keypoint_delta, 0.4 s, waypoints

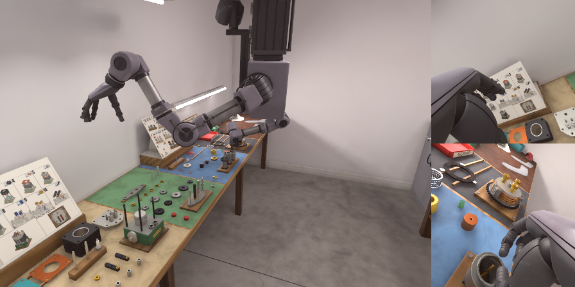R 130 701 1779, -4 100 3, 37 -1 93, 4, tips 15 33 109, 22 60 110, 5 44 74, -11 40 66, -27 38 60. L -402 248 938, 0 100 0, 99 0 -13, 96, tips 15 12 123, 26 -105 124, 5 -106 125, -16 -106 122, -40 -102 103. Base. Camera 1618, 0 35 94, 100 0 0

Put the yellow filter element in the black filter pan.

R500481502499499493502499501t500500500i500500500m500500500r500500500l500500500 L500500500 B500500500
